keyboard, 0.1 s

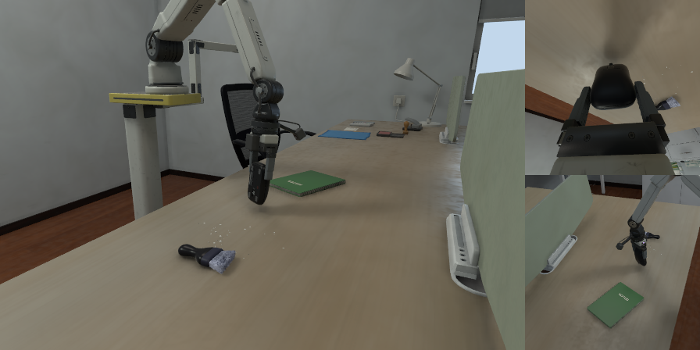R -3 221 799, -9 99 -6, 52 -1 -85, 63. Camera 1071, 0 28 96, 100 -1 0

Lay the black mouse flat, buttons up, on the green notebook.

> d12 w17 i2 l3 x1
